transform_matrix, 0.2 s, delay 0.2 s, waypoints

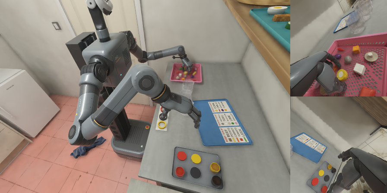R 500 -362 364, 1 0 -100, 100 8 1, 96, tips 17 -13 122, 29 106 123, 6 107 125, -18 107 121. L 524 446 24, 0 0 -100, -81 59 0, 32, tips 17 -13 124, 26 -79 125, 6 -44 75, -13 -41 67. Base. Camera 503 -676 780, -27 67 -69, 96 25 -13
right matrix: -0.085 0.996 0.010 0.500 0.996 0.085 0.005 -0.362 0.004 0.010 -1.000 0.364; gripper: 0.096; thumb: 0.017 -0.013 0.122; index: 0.029 0.106 0.123; middle: 0.006 0.107 0.125; ring: -0.018 0.107 0.121
left matrix: -0.585 -0.811 0.001 0.524 -0.811 0.585 -0.002 0.446 0.001 -0.002 -1.000 0.024; gripper: 0.032; thumb: 0.017 -0.013 0.124; index: 0.026 -0.079 0.125; middle: 0.006 -0.044 0.075; ring: -0.013 -0.041 0.067
base: 0.000 0.000 0.000

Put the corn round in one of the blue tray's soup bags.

right matrix: -0.084 0.996 0.011 0.501 0.996 0.084 0.002 -0.361 0.001 0.011 -1.000 0.364
left matrix: -0.585 -0.811 0.001 0.524 -0.811 0.585 -0.002 0.446 0.001 -0.002 -1.000 0.016; middle: 0.006 -0.044 0.076; ring: -0.013 -0.040 0.068
